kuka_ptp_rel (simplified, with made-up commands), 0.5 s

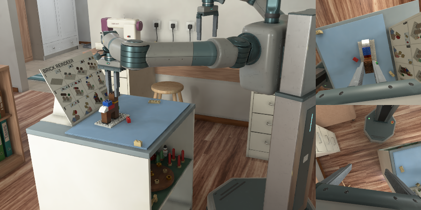R joints 116 33 -89 110 -64 97 -102, 505 -128 331, 0 0 -100, 0 100 0, 128. L joints 104 71 -103 99 94 -89 -47, 553 510 142, 1 0 -100, 96 28 1, 30. Torso joints 590. Camera -719 1439 685, 67 -65 -36, -70 -72 -2

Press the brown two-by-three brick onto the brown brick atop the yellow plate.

R: PTP_REL {A1 0.10, A2 0.19, A3 0.08, A4 0.22, A5 0.08, A6 0.01, A7 0.06}
L: PTP_REL {A1 1.04, A2 -0.10, A3 0.79, A4 0.03, A5 0.61, A6 -1.80, A7 0.15}
L: GRIP(44.4)
